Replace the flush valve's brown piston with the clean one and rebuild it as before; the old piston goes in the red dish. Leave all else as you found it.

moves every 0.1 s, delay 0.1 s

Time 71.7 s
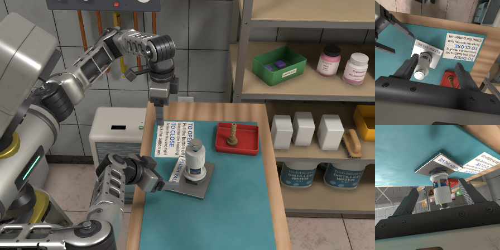C542 R487723448558566548436500577088e458663353 L485691479500600500513500599080e446665533

done
